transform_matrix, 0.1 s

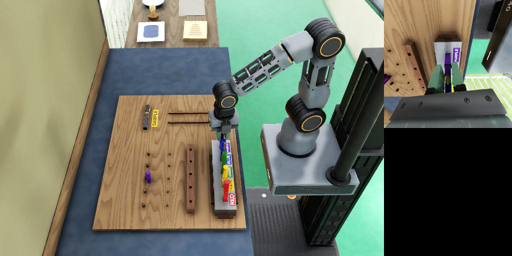R 363 67 126, 0 0 -100, -99 -17 0, 19. Base. Camera 466 934 1088, 0 -68 -73, -100 0 -1
matrix: 0.166 -0.986 0.000 0.363 -0.986 -0.166 0.004 0.067 -0.004 0.000 -1.000 0.126; gripper: 0.019
base: 0.000 0.000 0.000

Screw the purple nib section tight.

matrix: 0.637 -0.771 -0.002 0.363 -0.771 -0.637 0.003 0.066 -0.004 0.000 -1.000 0.126
